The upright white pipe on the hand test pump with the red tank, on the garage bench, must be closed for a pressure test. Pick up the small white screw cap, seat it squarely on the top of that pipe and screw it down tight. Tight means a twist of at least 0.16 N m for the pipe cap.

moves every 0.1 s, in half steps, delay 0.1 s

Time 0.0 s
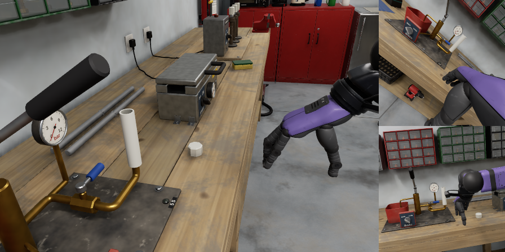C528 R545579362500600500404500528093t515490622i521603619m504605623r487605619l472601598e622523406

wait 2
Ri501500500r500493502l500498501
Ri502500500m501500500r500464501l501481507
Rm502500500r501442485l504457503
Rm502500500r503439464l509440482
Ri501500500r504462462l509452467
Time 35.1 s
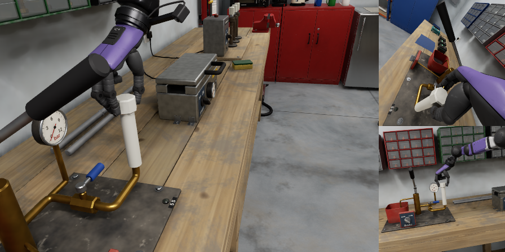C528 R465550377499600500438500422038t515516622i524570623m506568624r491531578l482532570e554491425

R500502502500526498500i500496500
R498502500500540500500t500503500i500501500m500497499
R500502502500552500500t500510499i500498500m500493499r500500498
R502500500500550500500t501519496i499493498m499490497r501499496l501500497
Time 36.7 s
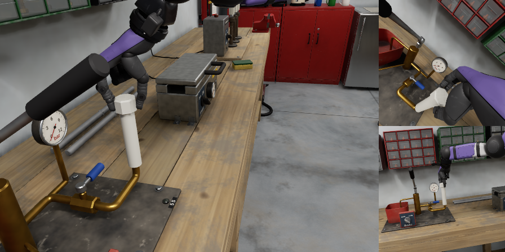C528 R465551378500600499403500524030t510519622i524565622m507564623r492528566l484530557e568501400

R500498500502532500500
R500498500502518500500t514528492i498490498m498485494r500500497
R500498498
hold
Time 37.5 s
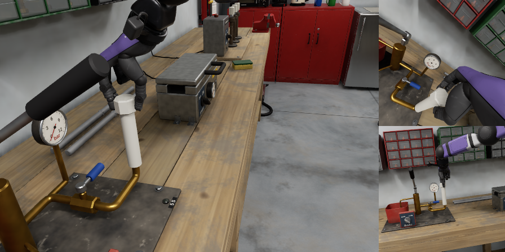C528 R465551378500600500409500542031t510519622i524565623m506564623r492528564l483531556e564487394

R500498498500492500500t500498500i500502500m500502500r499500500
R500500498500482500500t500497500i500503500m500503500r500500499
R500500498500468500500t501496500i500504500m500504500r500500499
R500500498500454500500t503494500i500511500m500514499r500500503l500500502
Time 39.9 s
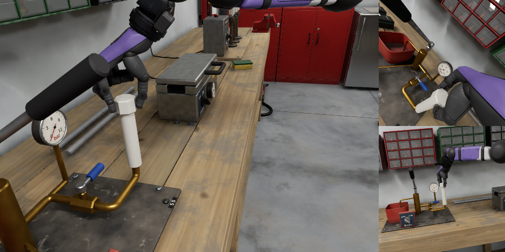C528 R464551377500600499400500502031t510518621i525564623m507566623r492531575l483531566e570507405

R502500506500522500500t510524493r500499496l501499496
R502500506502510500500t511525493r500499496l501499496
Rt512524493m498484493r500499496l501500496
Rt513524493i497485496r500499496
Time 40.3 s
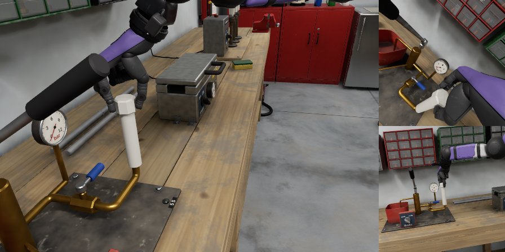C528 R465551377499600500401499514031t509519621i525564623m507567623r492529570l484530560e569503401

Rt511519496i497488497m499487495
Rt504507499i499496499m500495498r500500501l500500501
R500502506500502500500t499500500i499501500m501501500
R500500506500500500500t499498500i499502500m500502500
R500496504t499497500i499503500m500503500
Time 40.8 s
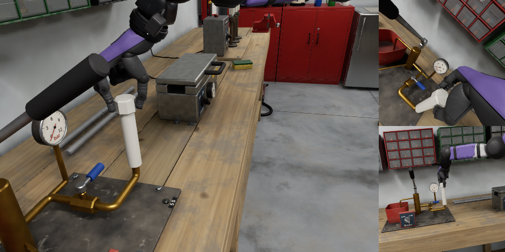C528 R464551377499600500401499514034t510518621i526565623m507568623r492529569l484530559e569502401

R500480500500498500500t499496500i500503500m500504500
R500460498500496500500t502491500i500516500m500513500r500501503l499500505
R508438502500490500500t504485500i499522499m500520499
R518422507500480500500t505487500i499521498m500519499r500501503
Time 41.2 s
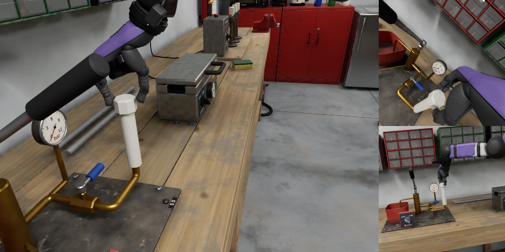C528 R465546378499600500401499513045t509512622i525572623m507574623r492529570l483530560e568502401

R532422511500476498500t503495500i499511499r499501503l499502505
R544432515500476498500t502500500r499501503l500502505
R542448513500480500500r499501503
R532466509500486500500r500501503
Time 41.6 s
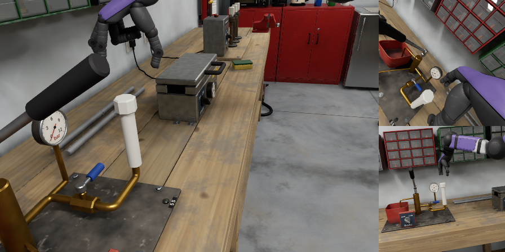C528 R471531380499600500400499497075t514502622i524592622m507592622r491530575l482532567e569503401

R516482504l500501502
hold
Rl500500502
hold
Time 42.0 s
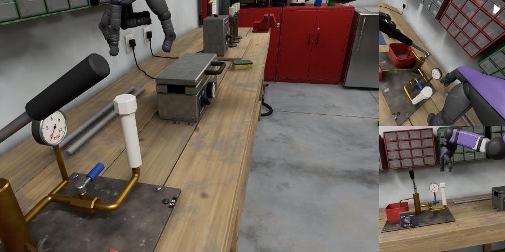C528 R475526381499600499400499491075t515502622i524592622m507592622r491532578l482533569e569503401

hold
hold
hold
hold
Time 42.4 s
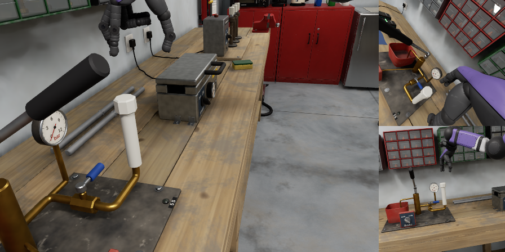C528 R475526381499600500400499491075t515502622i524592622m507592622r491532578l482532570e569502401

hold
hold
hold
hold
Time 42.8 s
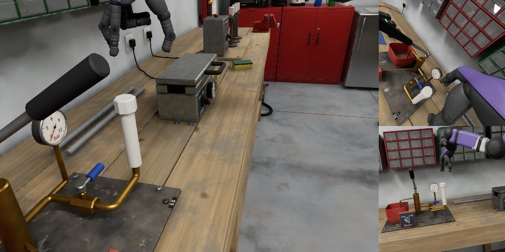C528 R475526381499600500400499491075t515502622i524592622m507592622r491532578l482532570e569502400

done
